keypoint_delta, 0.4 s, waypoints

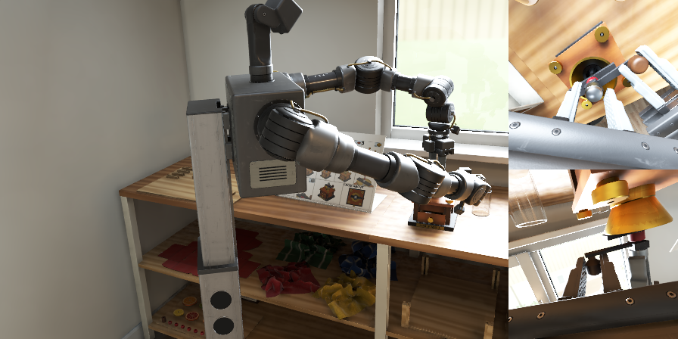R 655 583 1493, 18 15 97, -98 -1 19, 20. L 593 570 1523, 0 100 0, 27 0 -96, 35. Base. Camera 755, -2 33 95, 100 6 0

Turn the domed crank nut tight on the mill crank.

R500500500480500504519500496 L499501500537500534464500466 B500500500
